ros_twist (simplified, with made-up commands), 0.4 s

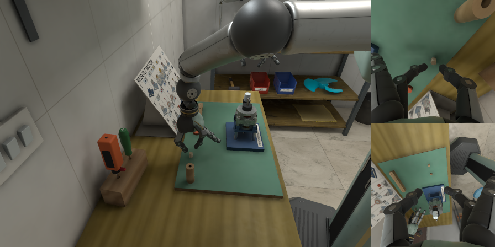R 463 -140 1079, -4 17 -98, -99 -17 1, 45, tips 0 -32 145, 23 102 129, 0 31 147, -23 103 129. L 573 282 905, -1 0 -100, 68 73 -1, 23, tips 0 21 145, 23 -101 131, 0 -20 146, -23 -99 133. Base. Camera 310 859 1459, 36 -73 -58, -91 -41 -4

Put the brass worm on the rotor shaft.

right_twist: {linear: {x: -0.001, y: 0.002, z: -0.001}, angular: {x: 0.00, y: 0.00, z: 0.00}}
right_gripper: {position: 0.045}
right_thumb: {thumb_x: 0.000, thumb_y: 0.000, thumb_z: 0.000}
right_index: {index_x: 0.000, index_y: 0.000, index_z: 0.000}
right_middle: {middle_x: 0.000, middle_y: 0.000, middle_z: 0.000}
right_ring: {ring_x: 0.000, ring_y: 0.000, ring_z: 0.000}
left_twist: {linear: {x: 0.001, y: 0.000, z: -0.006}, angular: {x: 0.00, y: 0.00, z: 0.00}}
left_gripper: {position: 0.024}
left_thumb: {thumb_x: 0.000, thumb_y: 0.000, thumb_z: 0.000}
left_index: {index_x: 0.000, index_y: 0.000, index_z: 0.000}
left_middle: {middle_x: 0.000, middle_y: 0.000, middle_z: 0.000}
left_ring: {ring_x: 0.000, ring_y: 0.002, ring_z: 0.002}
cmd_vel: {linear: {x: 0.000, y: 0.000}, angular: {z: 0.000}}
